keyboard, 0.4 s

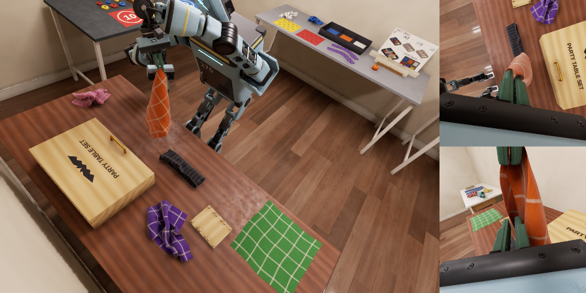R -110 650 810, 33 15 -93, -94 -1 -33, 9. L -125 552 798, 31 90 -29, -92 20 -35, 2. Base. Camera 1005, 15 76 63, 98 -19 0

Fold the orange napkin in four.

L> x2
